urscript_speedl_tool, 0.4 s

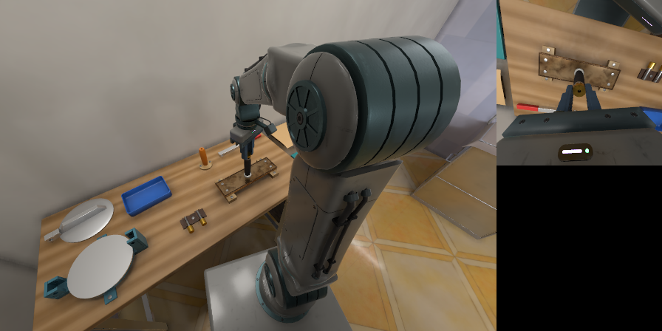R -3 434 453, 0 100 -1, -61 0 -79, 23. Camera 580, 0 74 67, 100 0 0

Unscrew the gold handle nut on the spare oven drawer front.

speedl(in_tool([0.001, -0.001, -0.001, 0.01, 0.01, -2.06]), a=5)
rq_move(254)
